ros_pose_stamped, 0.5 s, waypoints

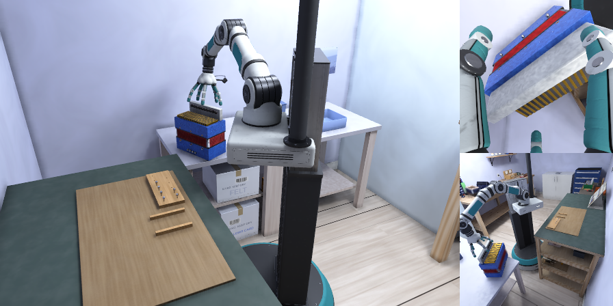R 377 -574 939, 9 21 -97, 56 80 22, 158, tips 0 -91 147, 86 -28 147, 53 72 147, -52 72 147, -86 -28 146. Base. Camera 38 1203 1510, 10 -89 -44, -99 -11 -1
pose: {position: {x: 0.3774, y: -0.5744, z: 0.9386}, orientation: {x: 0.296, y: 0.948, z: 0.113, w: 0.011}}
gripper: {position: 0.1581}
thumb: {thumb_x: 0.0000, thumb_y: -0.0906, thumb_z: 0.1465}
index: {index_x: 0.0864, index_y: -0.0279, index_z: 0.1466}
middle: {middle_x: 0.0526, middle_y: 0.0723, middle_z: 0.1468}
ring: {ring_x: -0.0524, ring_y: 0.0719, ring_z: 0.1467}
little: {little_x: -0.0859, little_y: -0.0278, little_z: 0.1464}
base: {forward: 0.0000, left: 0.0000, turn_left: 0.000}

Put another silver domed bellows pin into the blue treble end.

pose: {position: {x: 0.3752, y: -0.5462, z: 0.9697}, orientation: {x: 0.309, y: 0.945, z: 0.106, w: 0.007}}
gripper: {position: 0.1434}
thumb: {thumb_x: 0.0000, thumb_y: -0.0768, thumb_z: 0.1466}
index: {index_x: 0.0761, index_y: -0.0245, index_z: 0.1469}
middle: {middle_x: 0.0463, middle_y: 0.0639, middle_z: 0.1468}
ring: {ring_x: -0.0462, ring_y: 0.0636, ring_z: 0.1467}
little: {little_x: -0.0757, little_y: -0.0244, little_z: 0.1466}
base: {forward: 0.0000, left: 0.0001, turn_left: 0.000}
